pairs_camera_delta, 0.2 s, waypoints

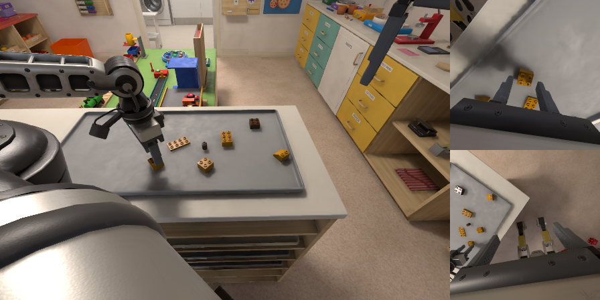R 228 -68 221, 0 70 72, 76 46 -45, 110. L -188 10 516, 0 70 72, -62 -56 55, 47. Base. Head 40 46. Camera 428, 0 -70 -72

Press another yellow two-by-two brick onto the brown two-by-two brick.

R: position x=+0 y=+0 z=+0 | L: position x=+0 y=+4 z=+4 rotation rx=+0.2 ry=+0.6 rz=+0.3 | base forward=+0 left=+0 turn_left=+0.0 | head pan=-0.1 tilt=+0.0
